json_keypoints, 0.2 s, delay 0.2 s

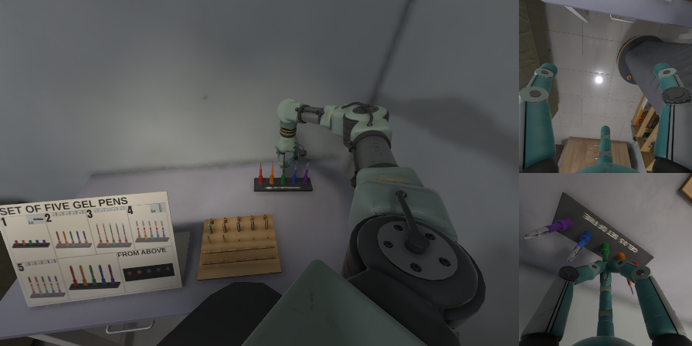R 478 -601 118, 0 0 -100, 65 76 0, 3, tips 0 -9 146, 8 5 146, -9 5 146. L 359 268 370, 0 1 -100, 0 -100 -1, 142, tips 0 82 147, 71 -41 147, -71 -41 147. Base. Head -45 42. Camera 85 -60 671, 52 -52 -67, -71 -71 0
{"right": {"points": [478.2, -601.0, 237.5, 470.4, -609.7, 117.6, 485.4, -592.3, 117.5], "thumb": [0.0, -8.9, 146.3], "index": [8.2, 4.8, 146.0], "middle": [-8.5, 5.2, 146.3]}, "left": {"points": [359.0, 267.2, 489.6, 358.8, 186.8, 369.1, 359.5, 348.9, 370.0], "thumb": [0.0, 82.0, 146.6], "index": [71.1, -41.0, 146.5], "middle": [-71.1, -41.0, 146.5]}, "base": [0.0, 0.0, 0.000], "head": [-0.783, 0.734]}

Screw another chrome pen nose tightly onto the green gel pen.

{"right": {"points": [477.9, -601.4, 237.5, 481.5, -610.5, 117.5, 473.4, -592.2, 117.6], "thumb": [-2.0, 4.8, 138.5], "index": [-7.0, -3.5, 136.7], "middle": [8.4, -6.1, 135.2]}, "left": {"points": [359.1, 267.2, 489.6, 358.9, 186.8, 369.1, 359.6, 348.9, 370.0]}}
